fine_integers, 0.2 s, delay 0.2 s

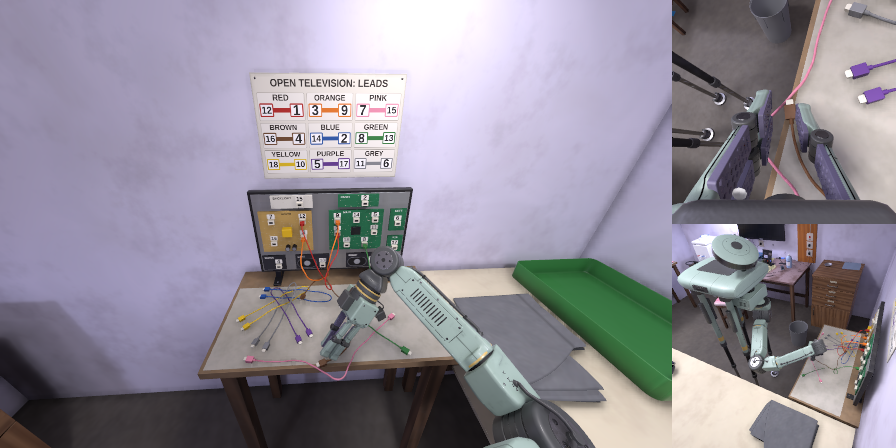R 597 -9 59, -32 58 -75, 94 25 -22, 22. Base. Head -3 27. Camera 247 -5 566, 89 -5 -45, -5 -100 0
59741,-880,5878,-15673,-18727,-3323,2228,0,0,0,-540,4704

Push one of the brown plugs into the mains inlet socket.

59610,-114,2763,-14653,-19446,-2862,2228,3,2,0,-535,4705
